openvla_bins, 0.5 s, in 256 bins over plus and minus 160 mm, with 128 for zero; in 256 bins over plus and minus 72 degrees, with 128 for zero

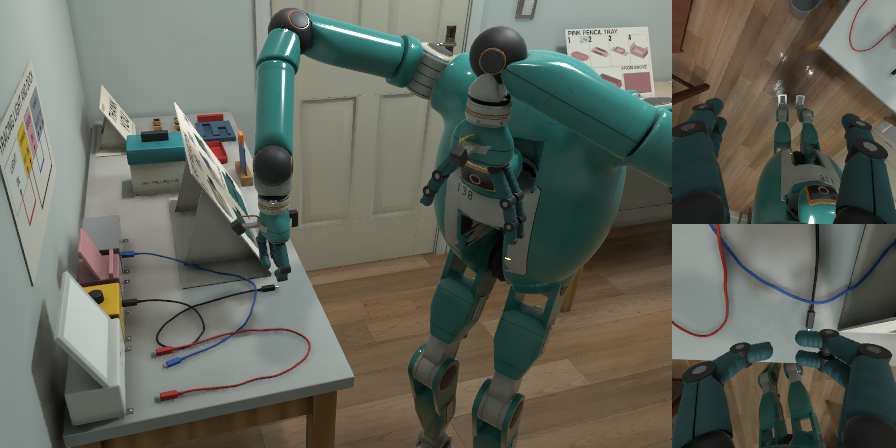R -121 96 1178, -3 86 50, -39 -48 79, 22, tips 0 -20 129, 12 19 131, -12 19 131. L 200 -15 878, -4 86 50, -75 -36 55, 126, tips 0 75 145, 12 -74 147, -12 -74 147. Base. Camera 757, 4 -86 -51

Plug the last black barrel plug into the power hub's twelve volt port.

120 142 141 128 132 131 141 128 107 141 128 146 140 128 146 140 128 128 128 128 128 128 255 128 128 128 128 128 128 128 128 128 128 128 128
